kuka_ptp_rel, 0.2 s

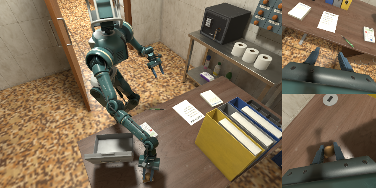R joints 48 44 -22 32 16 -67 -114, 497 -700 785, 4 -54 -84, -100 -9 1, 30. L joints 23 28 -41 135 -153 87 22, 401 53 909, 53 -41 -74, -62 -79 0, 60. Torso joints 376. Camera 578 -1020 1778, -21 67 -71, 96 28 -3

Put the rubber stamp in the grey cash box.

R: PTP_REL {A1 -3.28, A2 2.48, A3 1.11, A4 9.63, A5 1.31, A6 -6.40, A7 1.60}
R: GRIP(0.2)
